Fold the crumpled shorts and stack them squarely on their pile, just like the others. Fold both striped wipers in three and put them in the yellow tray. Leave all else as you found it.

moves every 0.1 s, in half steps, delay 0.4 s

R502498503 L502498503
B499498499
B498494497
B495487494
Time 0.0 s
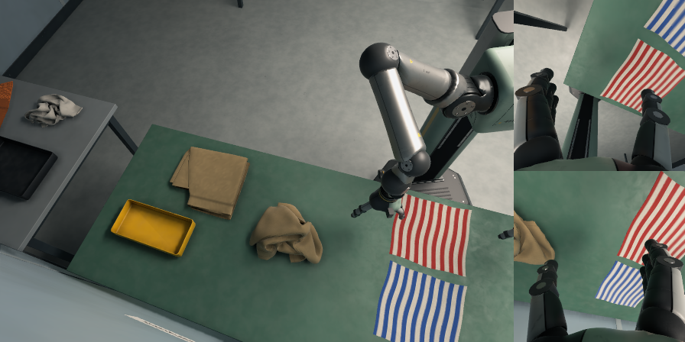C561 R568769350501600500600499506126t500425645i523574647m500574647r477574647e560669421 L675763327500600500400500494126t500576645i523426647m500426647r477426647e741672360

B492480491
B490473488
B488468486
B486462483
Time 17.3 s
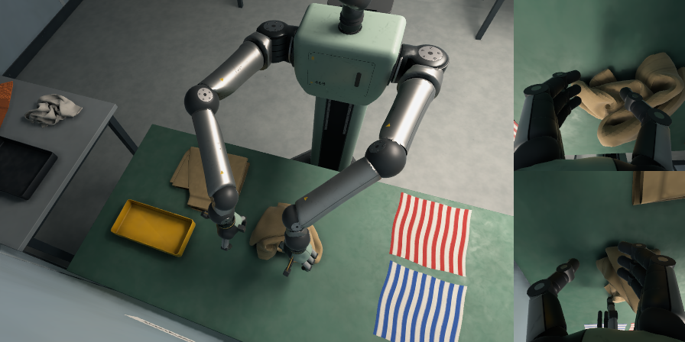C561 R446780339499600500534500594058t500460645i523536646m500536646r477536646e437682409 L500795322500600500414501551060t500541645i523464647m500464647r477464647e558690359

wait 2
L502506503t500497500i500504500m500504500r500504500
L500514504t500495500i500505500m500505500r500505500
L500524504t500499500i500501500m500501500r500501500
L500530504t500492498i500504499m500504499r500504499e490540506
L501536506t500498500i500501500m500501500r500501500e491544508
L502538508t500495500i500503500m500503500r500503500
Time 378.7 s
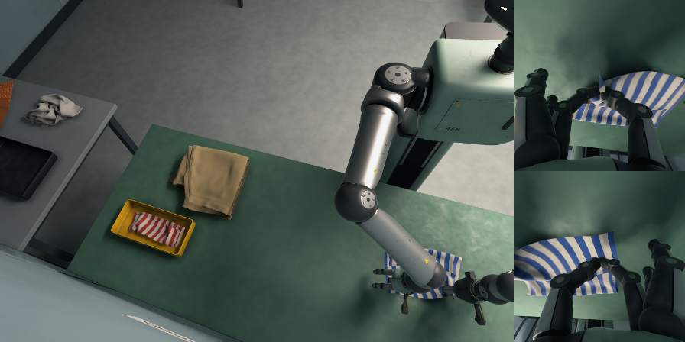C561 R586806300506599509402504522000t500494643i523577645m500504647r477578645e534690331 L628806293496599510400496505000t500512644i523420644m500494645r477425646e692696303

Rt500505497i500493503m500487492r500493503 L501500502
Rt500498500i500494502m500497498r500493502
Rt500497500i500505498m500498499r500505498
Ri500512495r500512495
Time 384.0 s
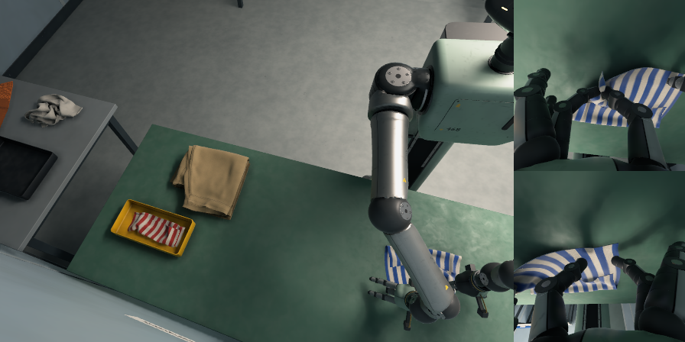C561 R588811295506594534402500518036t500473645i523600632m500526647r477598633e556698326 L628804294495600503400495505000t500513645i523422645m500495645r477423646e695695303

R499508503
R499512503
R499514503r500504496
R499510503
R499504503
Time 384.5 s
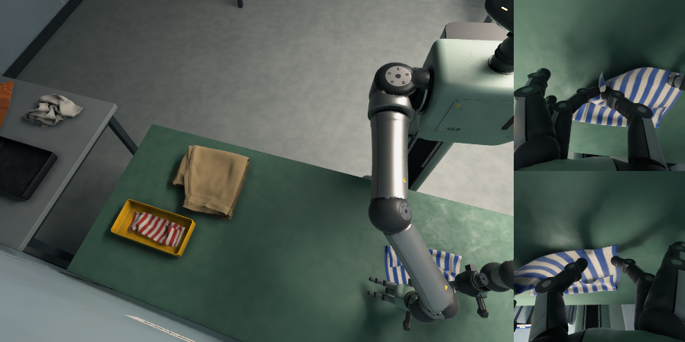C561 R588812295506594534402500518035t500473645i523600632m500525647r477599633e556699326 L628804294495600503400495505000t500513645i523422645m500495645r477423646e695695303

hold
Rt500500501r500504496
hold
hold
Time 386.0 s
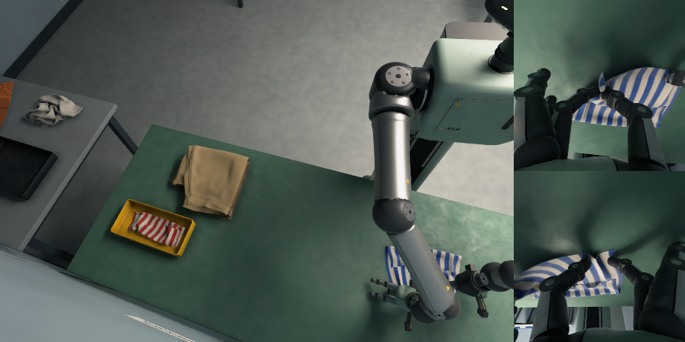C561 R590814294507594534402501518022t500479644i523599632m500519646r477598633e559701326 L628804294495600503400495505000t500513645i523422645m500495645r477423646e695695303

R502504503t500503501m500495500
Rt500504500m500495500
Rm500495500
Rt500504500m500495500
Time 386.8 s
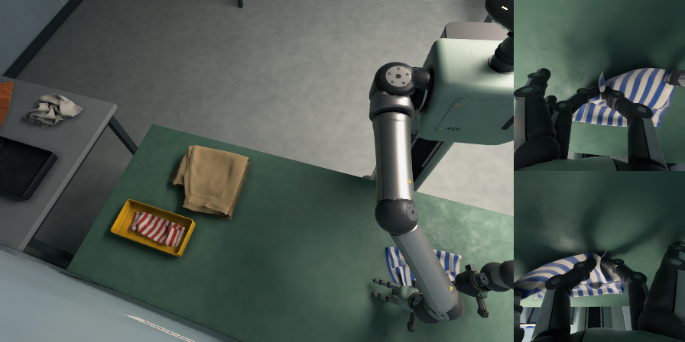C561 R592814294507594534402501518004t500487644i523599632m500509647r477598633e560701325 L629804294495600503400495505000t500513645i523422645m500495645r477423646e695695303

Rt500506498i500503497m500491496
Rt500517492i500501499m500475486r500502498
R495506508499500503500t500526485i500498502m500462473r500499501
R495498510495500503500t500529483i500495504m500459469r500496503
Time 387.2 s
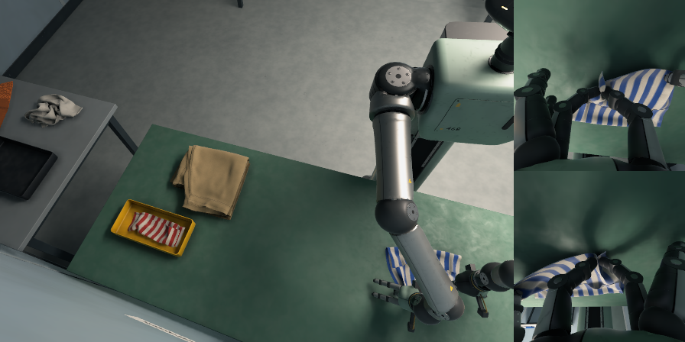C561 R592814294507594534402501518000t500488646i523599632m500506648r477598633e560701325 L629804294495600503400495505000t500513645i523422645m500495645r477423646e695695303

R494488513489500505500i500494504r500495504
R495476515482500504500i500494504r500495504
R495466519476500503500t500523487i500494504m500466477r500494504
R498466520475500501500t500518491i500493504m500474485
R498472520475500501500t500515493i500493504m500478488r500496502
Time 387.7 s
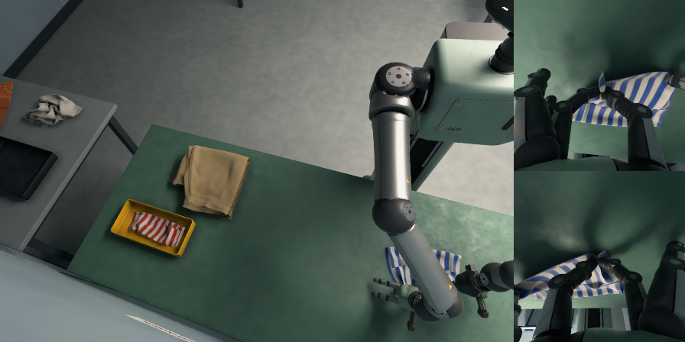C561 R591814294506595531402500518000t500489645i523595636m500506647r477595636e558700325 L629804294495600503400495505000t500513645i523422645m500495645r477423646e695695303

R500478519477502500500i500494503r500496502
R500480519477502500500i500494503r500496502
R499486514481500500500r500495502
R500492512488500500500i500496502r500495502
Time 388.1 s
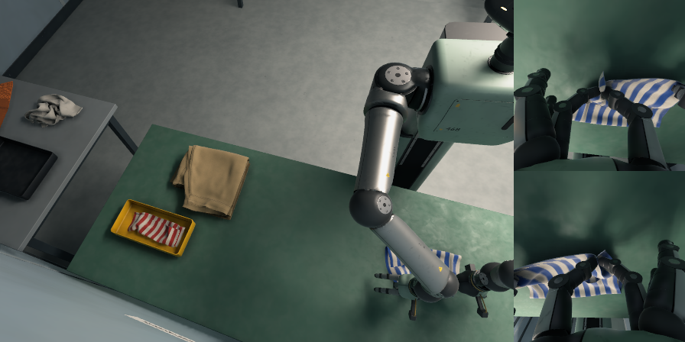C561 R590807297504599514402501518000t500489645i523587641m500506647r477588640e544693328 L628804294495600503400495505000t500513645i523422645m500495645r477423646e695695303

Ri500497501r500496502
Rr500496502
hold
hold
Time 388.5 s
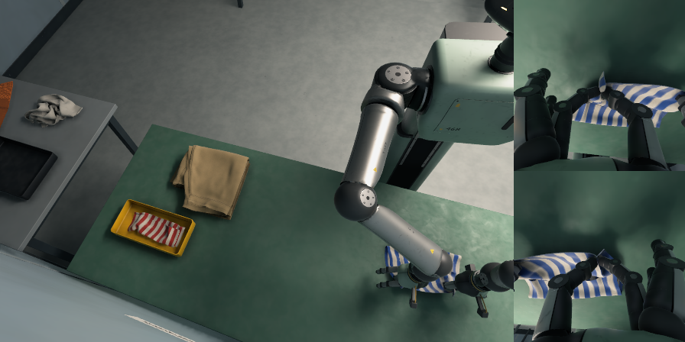C561 R590804300503600499402504518000t500489645i523581644m500506647r477582643e535689331 L628804294495600503400495505000t500513645i523422645m500495645r477423646e695695303

hold
hold
hold
hold
hold
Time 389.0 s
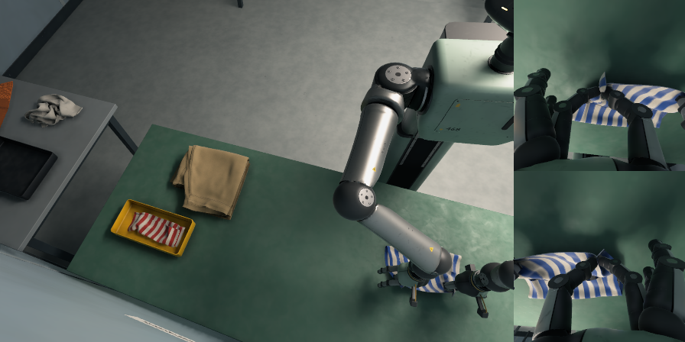C561 R590804300503600498402504518000t500489645i523578645m500506647r477578645e534689331 L628804294495600503400495505000t500513645i523422645m500495645r477423646e695695303

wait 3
Le504516502
R499498503 Le511536507
Le515544509
Le512548512
Le508554514
L499498503e508546514
R500498504496500500500 L499498505496500500500e507538512
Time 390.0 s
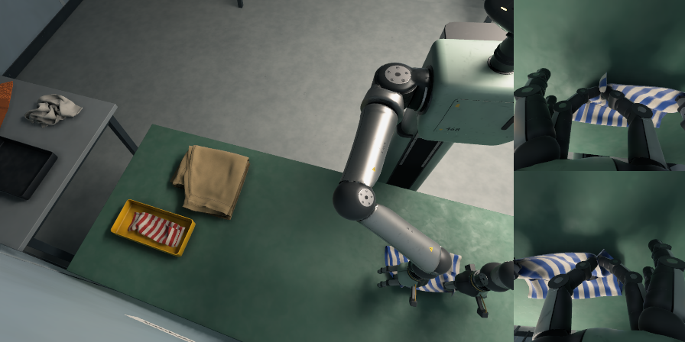C561 R590804301503600498402504518000t500489645i523578645m500506647r477578645e534689331 L628804294495600503400495505000t500513645i523422645m500495645r477423646e696698304

R501494509491500501500 L501494509491500501500e512520509
R500490516485500502500 L503490517485500502500
R502488522478500502500 L504486521479500504500
R504488526473500502500 L504488526474500504500
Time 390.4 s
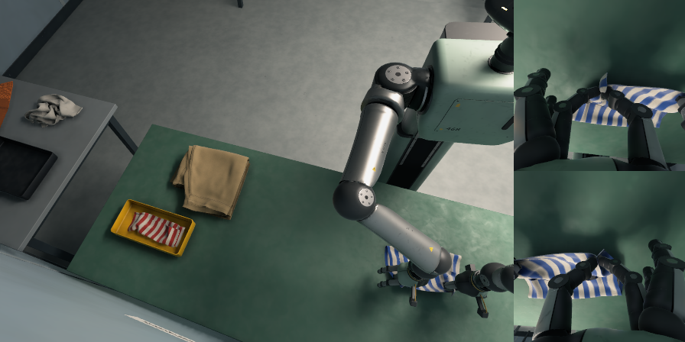C561 R590804301503600498402504518000t500489645i523578645m500506647r477578645e534689331 L628804294495600503400495505000t500513645i523422645m500495645r477423646e699708306

R504490526471500502500 L504488526471500506500
R504492526469500503500 L505492527470500504500
R502494527469500503500 L505494527470500504500
R502496527469500503500 L505496527470500504500
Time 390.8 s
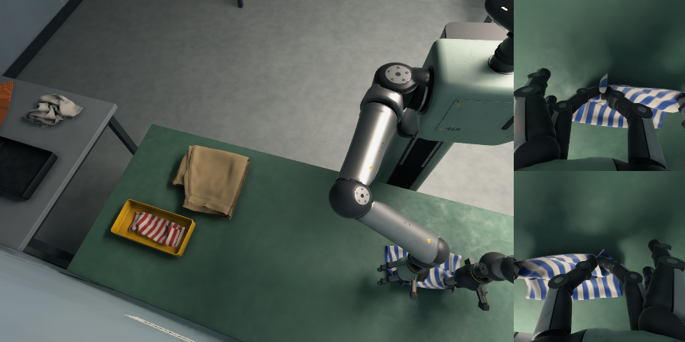C561 R590802303502599487402504518000t500489645i523578645m500506647r477578645e531688333 L629802297493599492400494506000t500513645i523422645m500495645r477423646e703711308

R502498527469500503500 L505498527468500505500
R505502527470502504500 L504500526469500507500
R503506528470502504500 L505504527471500506500t500486493m500517491r500499499
R502508527469502503500t500518492m500474485 L505508527470500504500t500488494m500515492
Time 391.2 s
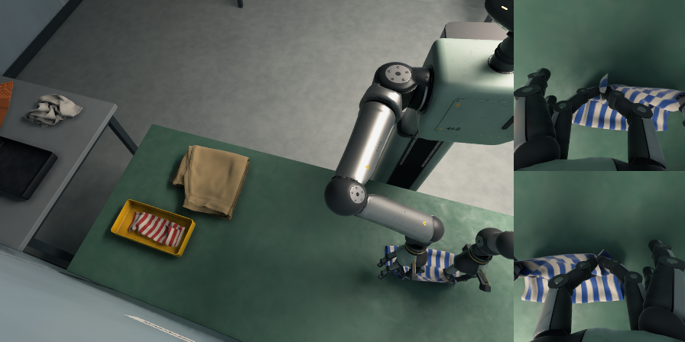C561 R591800308500594465402507517000t500489645i523578645m500506647r477578645e529689334 L630800302490595471401492507000t500513645i523422645m500495645r477423646e706712309

R502510527469502503500t500516492m500476486 L503512531470500504500t500486493m500517491e480568529
R504514530471500502500t500520490m500470482e506600525 L503514531471500506500t500485493m500519490e506590552
R507518531473500502500t500523488m500467479e490606541 L504518530473500505500e511574549
R504520530476502503500t500525486m500464475e493588542 L507520531476498503500t500482491m500523487e498540527
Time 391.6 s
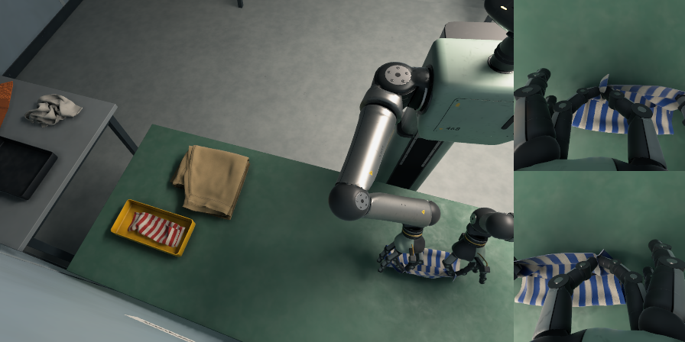C561 R591801313498583445402508516000t500489645i523578645m500506647r477578645e533696333 L631800306486586450401489510000t500513645i523422645m500495645r477423646e705717311

R501518525480502503500t500528484m500461471e507556526 L504516526482498502500r500501501e484512505
R503516520487500501500t500529483m500459469e513530511 L503514520488500503500t500488495i500501500m500515493e480502498
Rt500525486i500499501m500464475r500499500 Le485500495
Rt500519490i500497501m500471483r500497501
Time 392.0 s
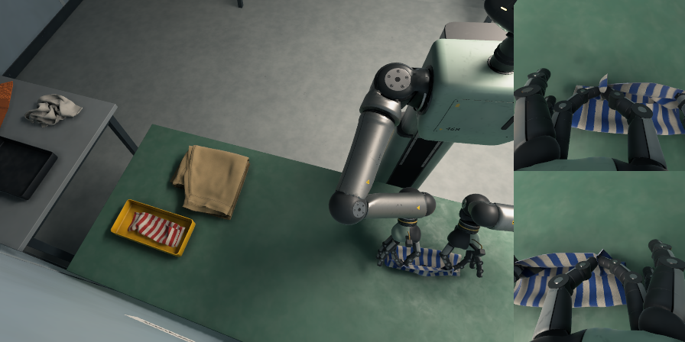C561 R592804318496570428402510515000t500489646i523578645m500506647r477578645e533716338 L632804312482573434402488512000t500513645i523422645m500495644r477422645e705733320

Rt500515493m500478488 Li500499500
Ri500499500r500499500
Rr500501500 Lr500499500
R499498503i500502499
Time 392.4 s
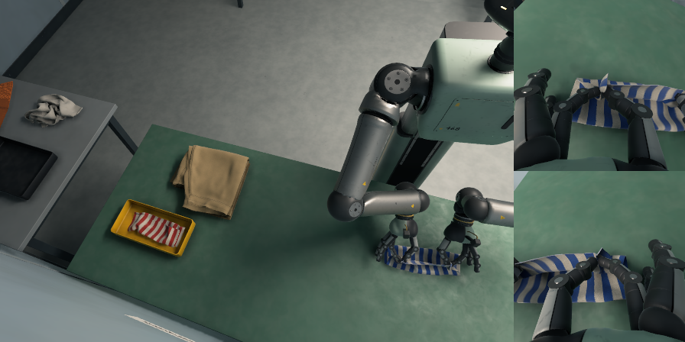C561 R592807322495562422402510514000t500489645i523578645m500506647r477577645e535724342 L632807316482566427402487513000t500513645i523423645m500495645r477423646e702736321

hold
Lr500500499
Lr500499499
Lr500500499
Rr500501499
hold
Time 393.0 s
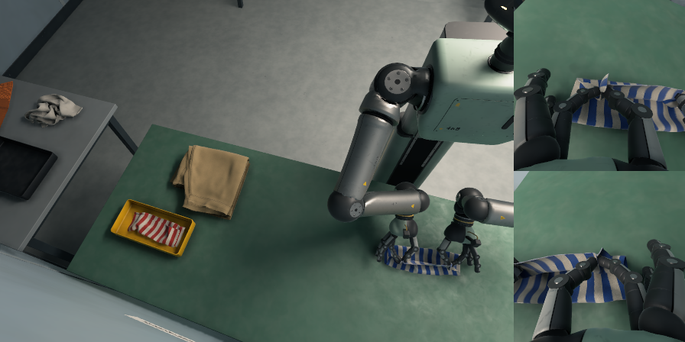C561 R592807322495562422402510514000t500489645i523577645m500506647r477577646e535724342 L632807316482566427402487513000t500513645i523422645m500495645r477423645e702735321

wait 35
R500498504497500502500 L500498504496500500500
R501500509494500501500 L502498508493500500500e495498496
R502500511489500502500 L503500512489500502500
R503500512487500501500 L503500512488500503500
R502500515485500502500 L504500514487500501500
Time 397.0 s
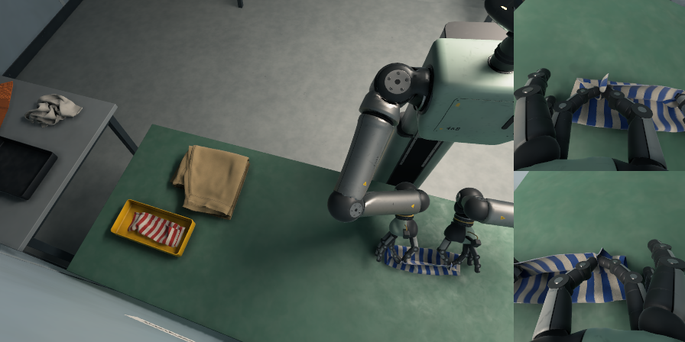C561 R592807322495562422402510514000t500489645i523577645m500506647r477578645e535724342 L632807316482566427402487513000t500513645i523422645m500495645r477422645e702735321

R502498515485500502500 L504500514487500501500
R502498511489500502500 L503500512488500503500
R500500507494500501500 L501498506492500502500
hold
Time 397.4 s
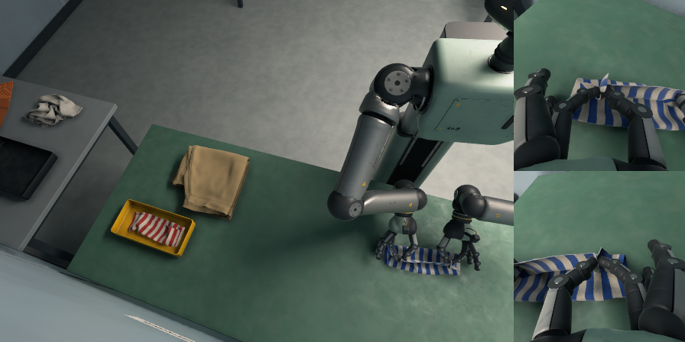C561 R592807324494556417401510514000t500489645i523577645m500506647r477578645e535728344 L633807318481559422402487514000t500513645i523422645m500495645r477422645e701737321

hold
R501498502
hold
hold
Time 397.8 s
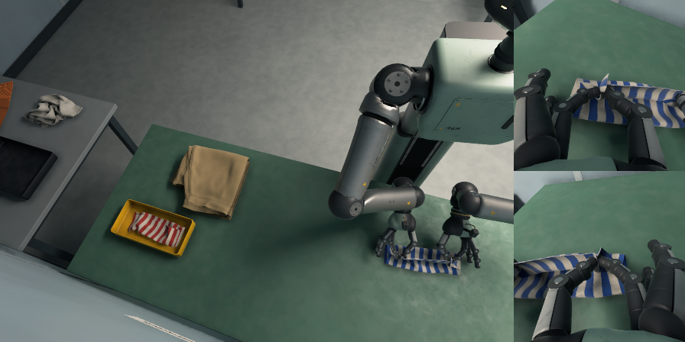C561 R593807326493550414401509513000t500489645i523577645m500506647r477578645e536732346 L633807319480553418402487515000t500513645i523422645m500495645r477422645e700739323

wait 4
R501498502
Rt500512494i500503499m500481490r500502499 L502498503t500490495i500498499m500512494r500498499
R500498504t500501498i500511495m500497496r500511495 L503498505t500500498i500488494m500499499r500490495
R497498507t500488499i500518490m500515499r500518490 L504498507t500512500i500486492m500484502r500481489
R497498507t500483500i500517489m500521500r500517489 L504498507t500515500i500483490m500479502
R497498507t500483500i500513491m500522501r500513491 L506498506t500515501i500487491m500480502r500488492
R498498508t500490500i500510492m500512500r500509492 L505498504t500509501i500489491m500489501r500492494
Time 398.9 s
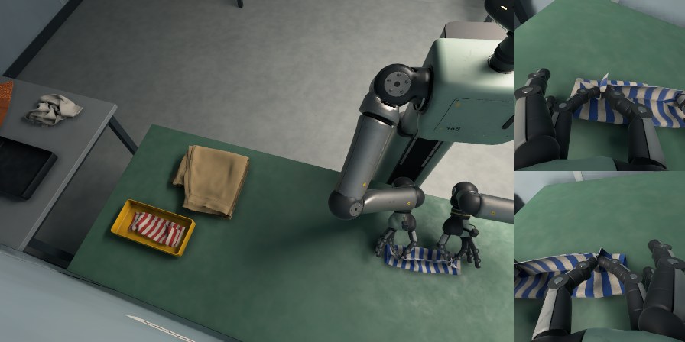C561 R593807325493550414401509513000t500488645i523579644m500506647r477579644e536732346 L633807319480553418402487515001t500513645i523421645m500495645r477421644e700739323

R498498508m500504500r500506495 L505498504t500504500m500496500r500494495
R497498507 L503498505r500496496
R497498507 L504496507i500498498
R497498507 L506496506
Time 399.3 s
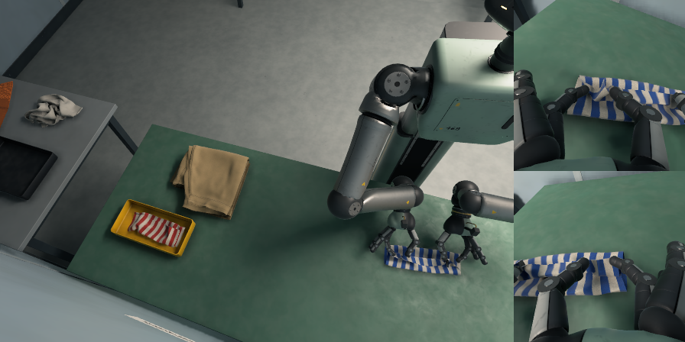C561 R592807327493550414401509513034t500474645i523598633m500525647r477598633e536732347 L634807320480553418402487515034t500526645i523402633m500475647r477403633e701740324

R499498505 Lr500500501
hold
Lr500500501
hold
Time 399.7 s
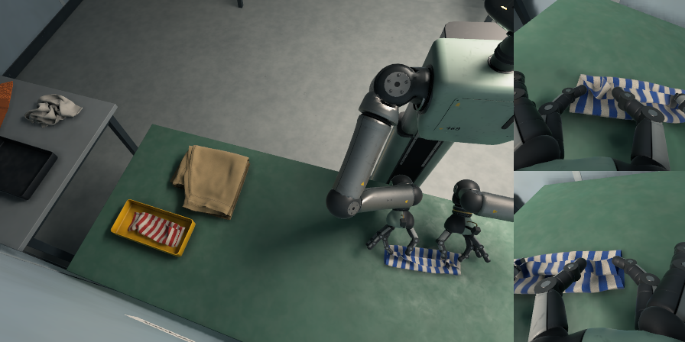C561 R591807328493550414401509513038t500471645i523602629m500527647r477603629e535733347 L635806321480553418402487515038t500529645i523398629m500473647r477398629e702740324

hold
R501496502506500499500 L501496502506502499500r500499499
R500492500515498498500 L500494500514502496500
R499490498521496496500 L501492497521504496500
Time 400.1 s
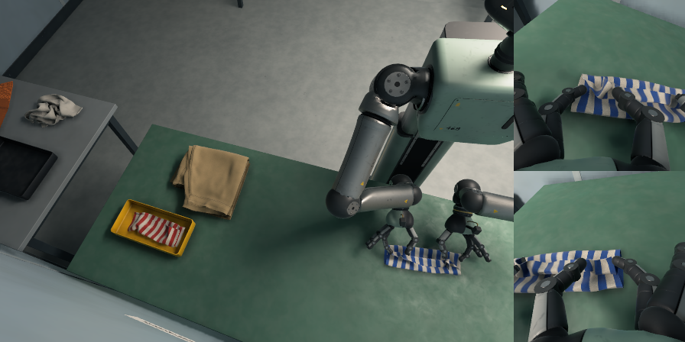C561 R591806328493550414401509513038t500471645i523602629m500527647r477603629e535733348 L635806321480553418402487515038t500529645i523398629m500473647r477398630e702740324

R498490497527496495500 L501490497527504495500e523464477
R501490495532494495500 L500488496531504493500e529458475
R503488493533494496500 L500490496531506493500e535460484
R501488495531496497500e565362414 L500490496529506494500e539480499
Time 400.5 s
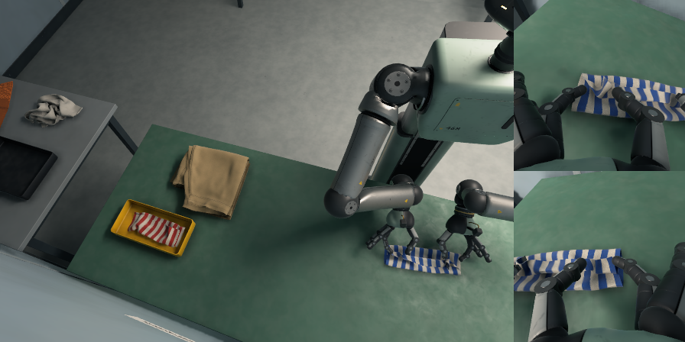C561 R591806328495556417401510513038t500471645i523602629m500527647r477603629e533731347 L635806321480559422402487515038t500529645i523398629m500473647r477399630e704738324

R495492496529496498500e582332415 L498490497527506495500e536504518
R491490494531496500500e551344450 L500490496527504495500e519510516
R494490494535496500500e494386490 L499490494531504493500e501490495
R500490496535498495500e458432512 L495490496530502491500e487466471
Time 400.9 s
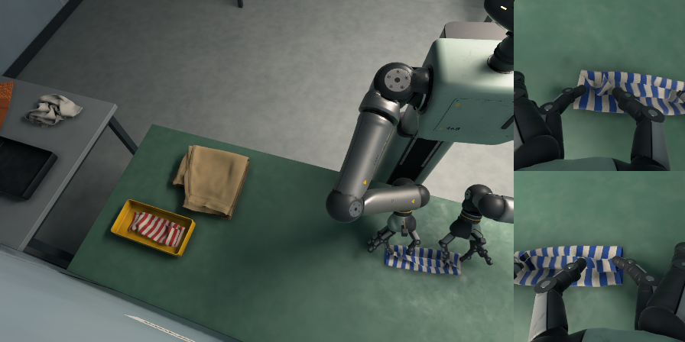C561 R592804327501573432401511511038t500471645i523602629m500527647r477603629e533717339 L635804320481576438402489516038t500529645i523398629m500473647r477399630e710731320

R501492495529506494500e450476519 L494492494528496492500e477454462
R502492496525516494500e461502517 L494492494525488494500e468454463
R502494499521526496500e476516510 L495492496520478495500e458456462
R502494499518530498500e485524507 L496492498517472494500e451454462
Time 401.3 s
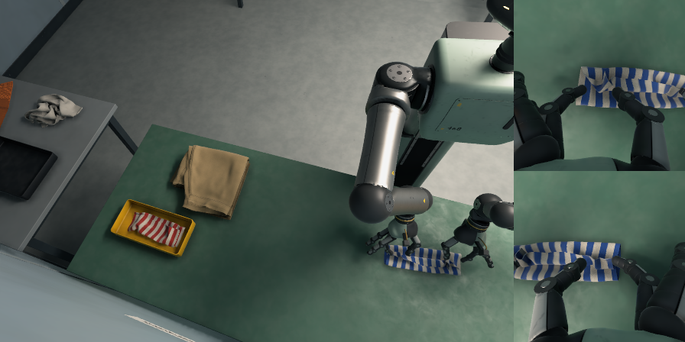C561 R591803326503587451401509510038t500471645i523602629m500527647r477603629e542687328 L636803319483588456402489517038t500529645i523398629m500473647r477399630e715731322

R502494499516532500500e488526507 L495492499516470495500e454456467
R499494498516532500500e493522504 L495494499516468495500e461460475
R500494500518532498500 L495494499516468495500e469464479
R502494499516530500500 L495494499516470495500e475466482
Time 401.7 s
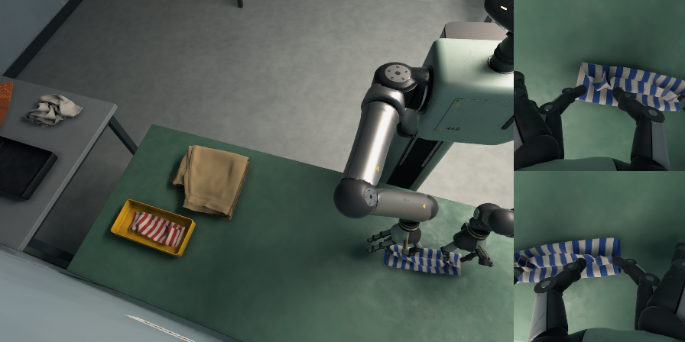C561 R591802325501594466404510526038t500471645i523602629m500527647r477603629e534686331 L634802318490595471400491504038t500529645i523398629m500473647r477399631e708722314

R502496499516530500500 L495494499516470495500e478464483
R502496499515530498500 L497496499512470497500e480466486
R500496500512532497500 L498498501509468499500e487470489
R500496500510534497500 L498498501507468500500e490472492
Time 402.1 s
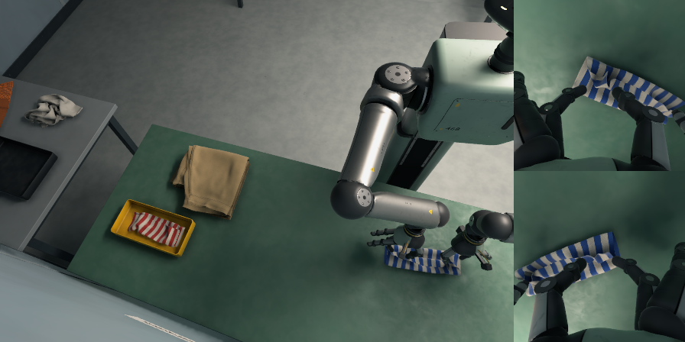C561 R591801325495598480413506549038t500471645i523602629m500527647r477603629e533690332 L633801318499598481402495479038t500529645i523398629m500473647r477399631e699713308

R501498502505534497500 L499496503504468502500e493472493
R501500502501536497500 L499496503502466503500e496472493
R500498504501536497500 L499498503502466503500e496472493
R499498503501534497500 L501498502502466503500e492474495
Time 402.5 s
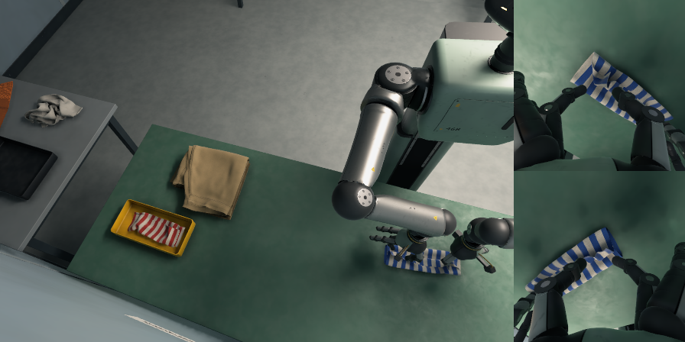C561 R591800325493599491427501568038t500471645i523602629m500527647r477603629e533690331 L633801318504599490410499457038t500529645i523398629m500473647r477399631e695706305

R499498503500534496500e495498503 L501498502502466503500e495476496
R501498502500534496500 L499498503504466502500e495476496
R502496503502536496500 L499498503504466502500e498480497
R500498504502536496500 L502498503502466503500
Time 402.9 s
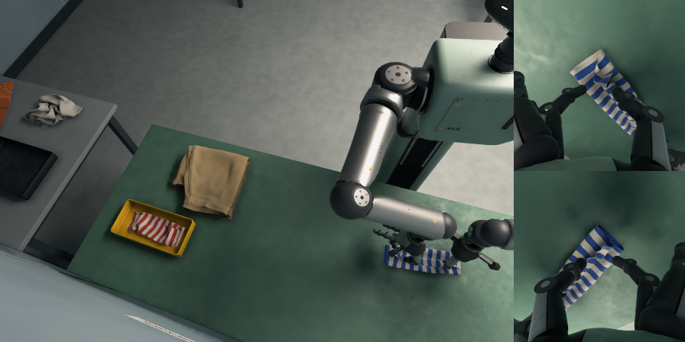C561 R591800325494600495448501585038t500471645i523602629m500527647r477603629e532691332 L632800318504600493424499435038t500529645i523398629m500473647r477399631e693700304

R500498504501534497500 L502498503502466503500
R500498504501534497500 L503498505502466503500
R501498506500536496500 L503498505502466503500
R500500504500534496500 L503498505501468502500
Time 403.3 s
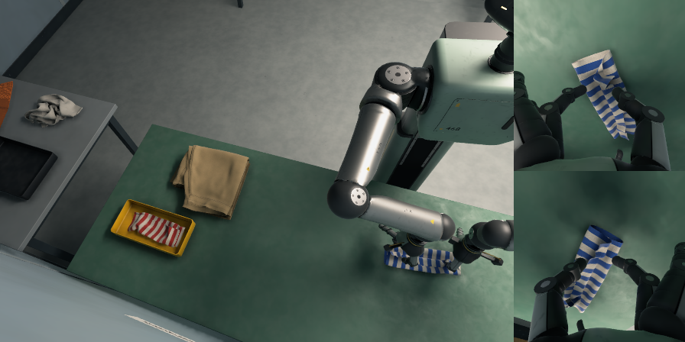C561 R591800325496600498473501596038t500471645i523602629m500527647r477603629e531691333 L632800318503600496443499418038t500529645i523398629m500473647r477399631e692695303

R500500504501530497500 L501498506501472502500
R500498504501524497500 L499498505501476502500
R502498503501518497500 L500500504501482502500
R502498503501512497500 L502500503501488502500
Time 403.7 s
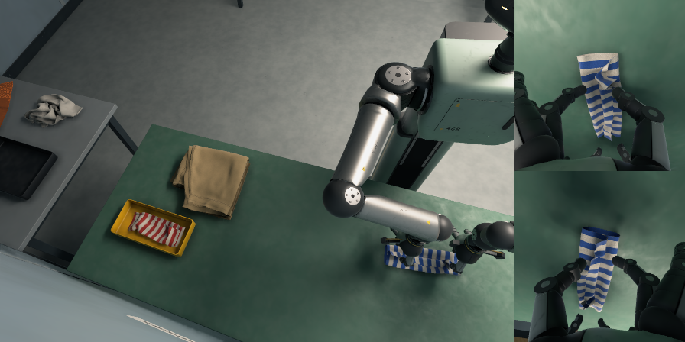C561 R591800326498600499499501600038t500471645i523602629m500527647r477603629e528693334 L633800318501600499466499406038t500529645i523398629m500473647r477399631e695696303

R500498504500506500500
L501498502
R501500502
hold
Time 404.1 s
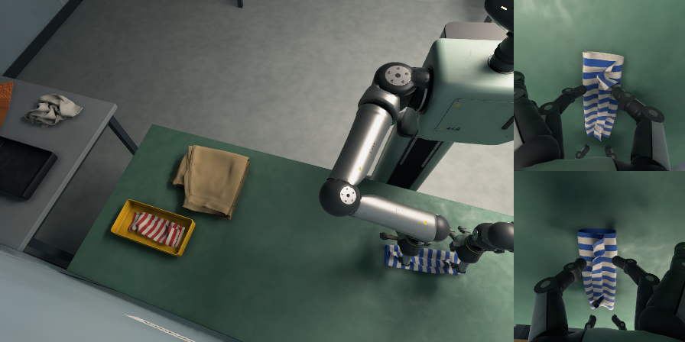C561 R591800326500600500516500599038t500471645i523602629m500527647r477603629e526695336 L633800319500600500482500402038t500529645i523398629m500473647r477399631e697698304

Lt500502501i500500501m500498501r500499499
Lt500512504i500506506m500488503r500505504
Lt500529504i500517512m500474503r500515510
Lt500540500i500522514m500461500r500522513
Lt500536497i500520511m500469498r500516509
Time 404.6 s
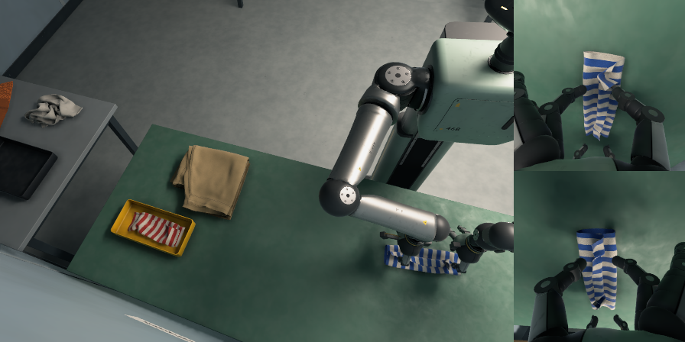C561 R591800326500600500517500599038t500471645i523602629m500527647r477603629e526695336 L633800319500600500483500402038t500529645i523398629m500473647r477399631e697698304

Lt500525496i500514507m500480497r500509504
Lt500512497m500489498r500506502
Lt500505498m500494498r500504501
Lm500497499
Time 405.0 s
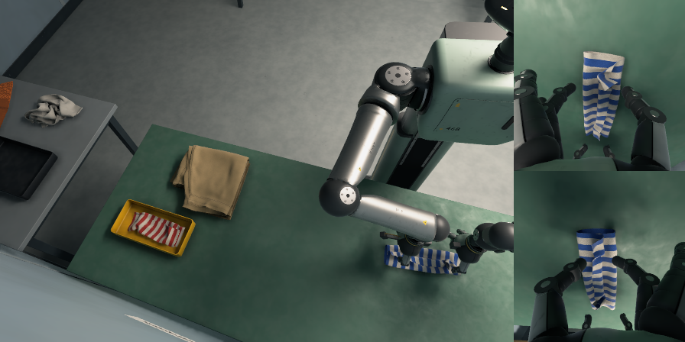C561 R591800326500600500517500599038t500471645i523602629m500527647r477603629e526695336 L633800319500600500483500402085t500552649i523412640m500449650r477413642e697698304

Rt500498501i500499501m500502500r500499501
Rt500488504i500493506m500512503r500493506
Rt500471504i500483512m500526503r500483512
Rt500460500i500476515m500539500r500476515
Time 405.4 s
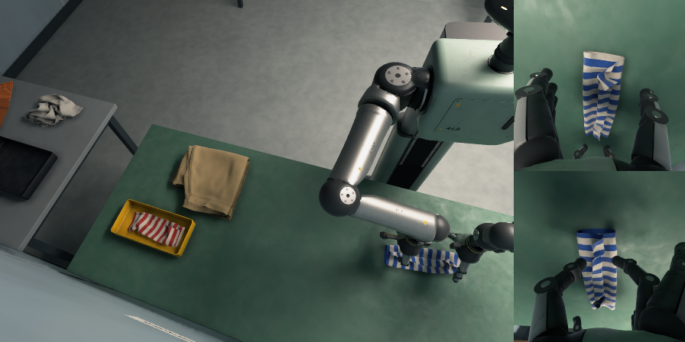C561 R591800326500600500517500599038t500471645i523602629m500527647r477603629e526695336 L633800319500600500483500402126t500574646i523425646m500427647r477425647e697698304

Rt500464497i500478512m500531498r500478512
Rt500476495m500519497
Rt500488497m500511498
hold
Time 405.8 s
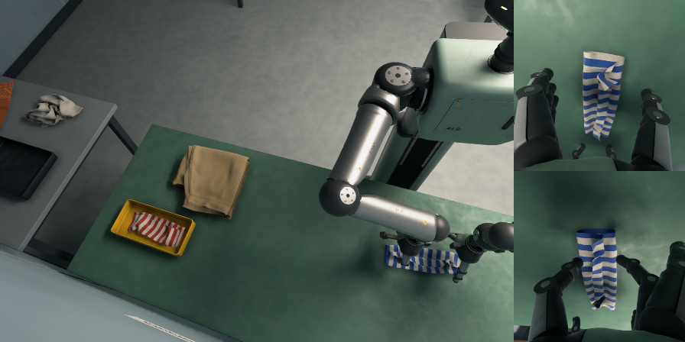C561 R591800326500600500517500599060t500461648i523596635m500539650r477596635e526695336 L633800319500600500483500402126t500575645i523426647m500426647r477426647e697698304

hold
R501500506 L500500507
R501504513 L498504513
R503510520 L498510520
